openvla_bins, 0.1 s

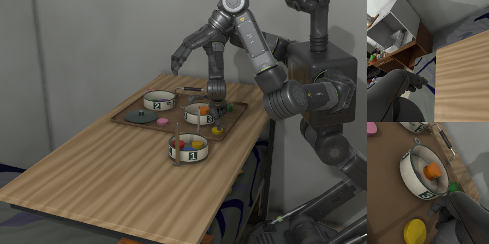R 141 7 1924, 20 89 42, -9 -41 91, 40, tips 15 9 124, 15 85 126, 7 44 74, -10 40 66, -21 39 60. L 35 -153 1345, -1 91 41, 100 -3 8, 96, tips 15 12 123, 21 -106 124, 4 -106 125, -13 -107 122, -28 -104 102. Base. Camera 832, 1 -91 -41

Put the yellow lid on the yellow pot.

128 133 130 128 128 128 108 128 128 128 128 128 128 128 128 128 128 128 128 128 128 128 128 128 128 128 128 128 255 128 128 128 128 128 128 128 128 128 128 128 128 128 128 128 128 128 128
